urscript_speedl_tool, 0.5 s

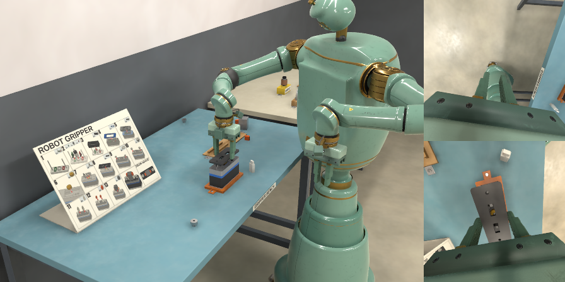R 34 727 1496, 1 100 1, 86 0 -51, 56. L 318 659 1166, -1 100 0, -76 0 65, 23. Base. Camera 845, -1 41 91, 100 2 0

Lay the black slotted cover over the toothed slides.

speedl(in_tool([0.001, -0.001, 0.018, 0.00, 0.00, 0.00]), a=5) # right
rq_move(152) # right
speedl(in_tool([0.000, 0.000, 0.000, 0.00, 0.00, 0.00]), a=5) # left
rq_move(202) # left
set_base([0.000, 0.000, 0.000])
